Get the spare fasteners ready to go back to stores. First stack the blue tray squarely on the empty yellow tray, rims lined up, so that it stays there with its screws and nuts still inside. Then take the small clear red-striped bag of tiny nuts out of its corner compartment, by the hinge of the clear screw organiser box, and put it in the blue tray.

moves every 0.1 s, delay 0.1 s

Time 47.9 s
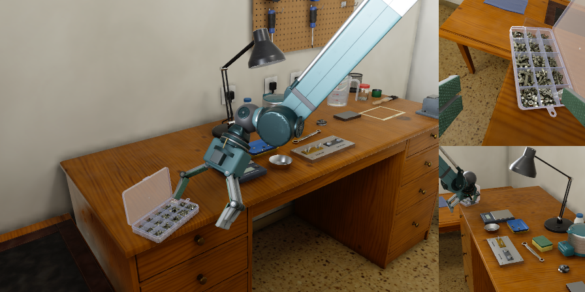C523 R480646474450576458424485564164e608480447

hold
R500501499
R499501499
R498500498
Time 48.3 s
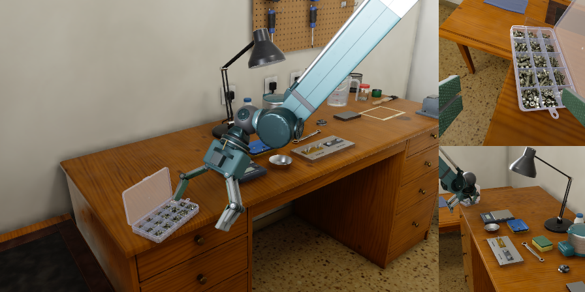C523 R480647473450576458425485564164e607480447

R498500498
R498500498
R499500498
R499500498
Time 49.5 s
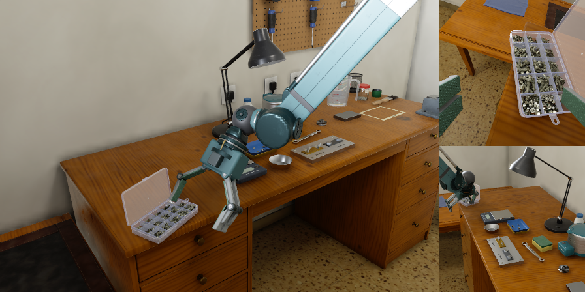C523 R478646471449575458425485564164e607480446

R497499496
R497499496
R497498498495498500500
R497495500491496501500
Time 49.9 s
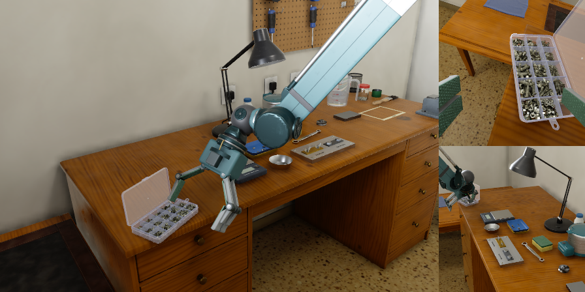C523 R477645469449575458424485564164e607479445

R498494502489495501500
R498494502489495501500
R497496503491495501500
R498497501493496501500
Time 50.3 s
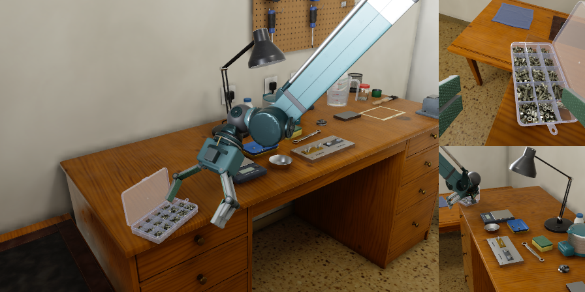C523 R476643470452568445421493561164e606486450

R499498500496498500500
hold
hold
hold
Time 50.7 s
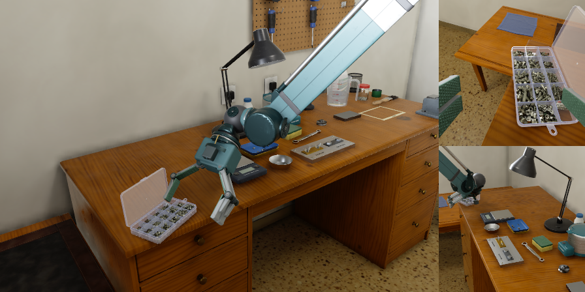C523 R475642470454564439419496558164e605489452

hold
hold
R499501499
hold
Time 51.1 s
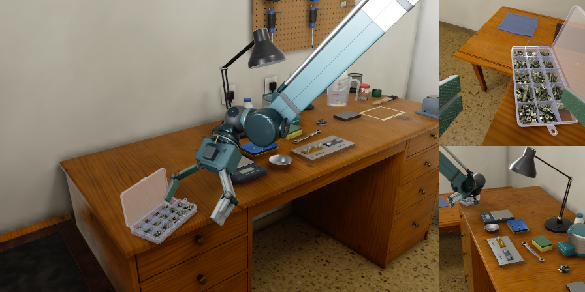C523 R475642470454564439419496558164e605489452

hold
hold
R501502501500499500500
R502503503500498500500
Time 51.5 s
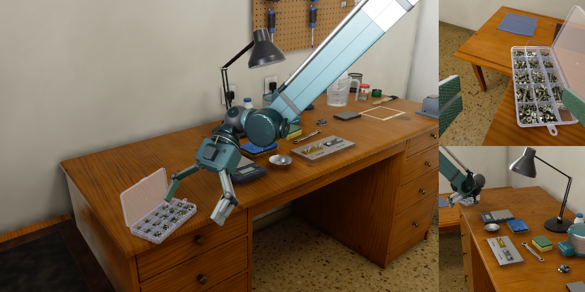C523 R475642470453564439419496558164e605489452

R501502505
R500501505
R499500502
R498499498
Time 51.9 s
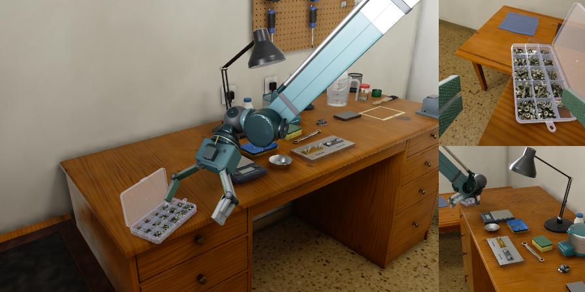C523 R475643472454564438418496557164e605491453

R498499496
R498499497
R498500497
R498500497
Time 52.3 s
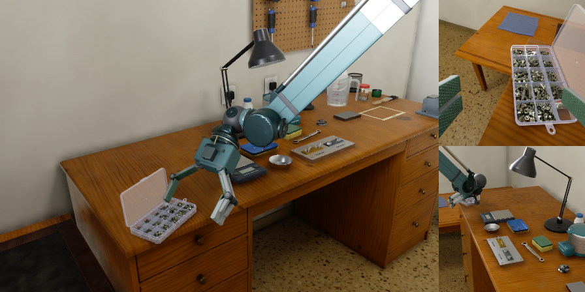C523 R475642471454564439418496557164e604491452

hold
R499500498
hold
hold
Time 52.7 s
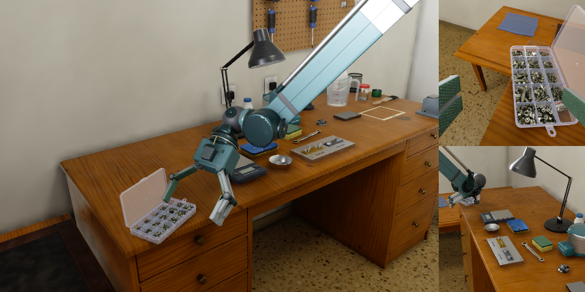C523 R474642470454564439418496557164e604490452

hold
hold
R499500499
R499499498
hold
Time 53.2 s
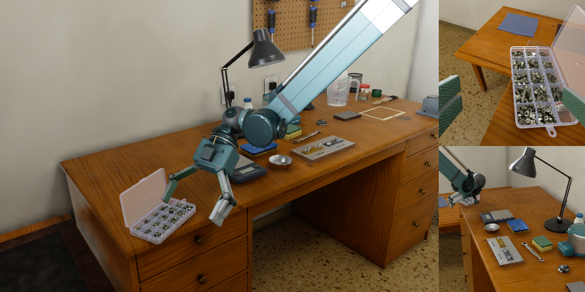C523 R474642469454564439418496557164e604490452

hold
hold
R501501502
R502501504
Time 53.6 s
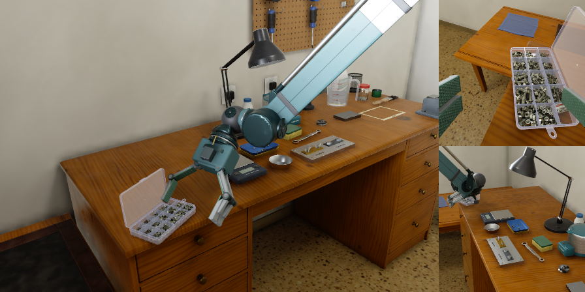C523 R474642469454564439418496557164e604490452

R503502505
R503502505
hold
hold
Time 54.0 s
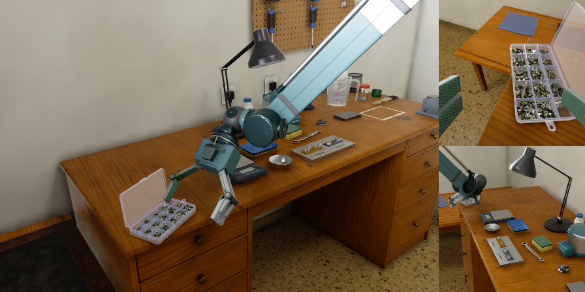C523 R475643471454564438418496557164e604491453

hold
hold
hold
R501499501
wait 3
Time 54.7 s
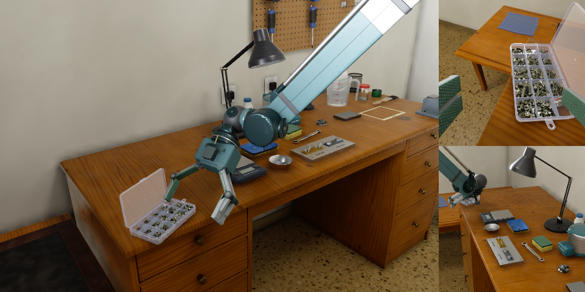C523 R475642471454564438418496557164e605491453

R505491502
R510481503500501500460
R511477504501505497460
R507481505501509494460
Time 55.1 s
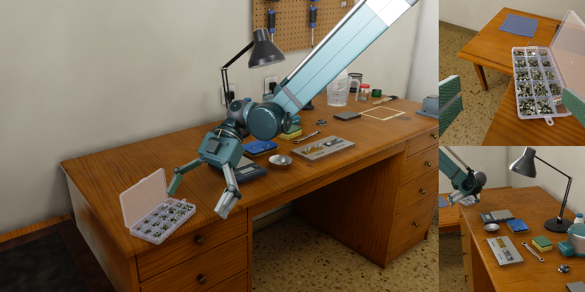C523 R478637473454565439419496558164e607487453

R502488504501513492500
R496496504502515491460
R493500502502515491460
R494500503502515491460
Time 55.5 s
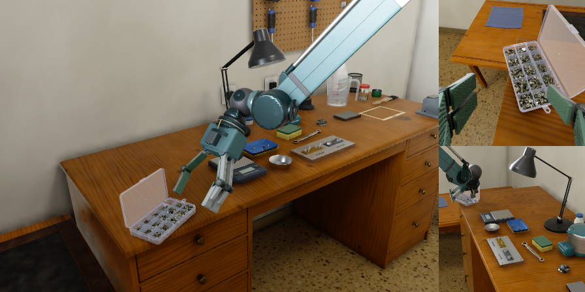C523 R478633474452572450432505573124e611477448

R494500503502515490460
R494500503502516490460
R494500503503516491460
R495500503503515491460
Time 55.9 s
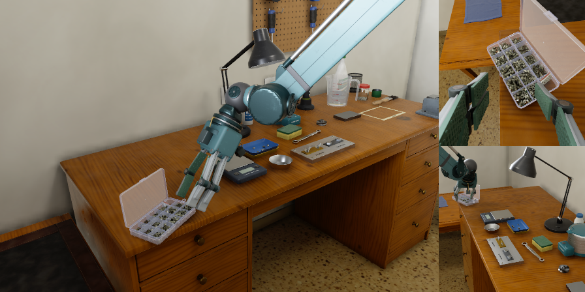C523 R475633476453580463452512587084e611472443

R494500502502515490460
R495499503502516490460
R495499503503515491500
R495500502503515491500
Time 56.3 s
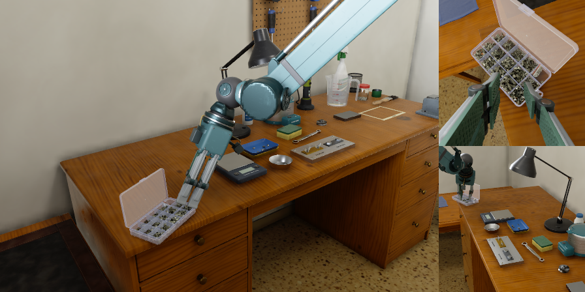C523 R473633477458588476476515596044e610469437

R494501503502516491500
R494500503502515491500
R495500503502515490500
R495500503503515490500
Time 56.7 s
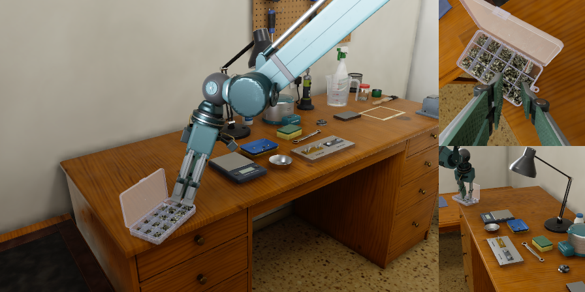C523 R471633478467593487500514599032e608469432

R494500502503515491500
R495500502502515491500
R495499503502516490500
R494500502502515490500
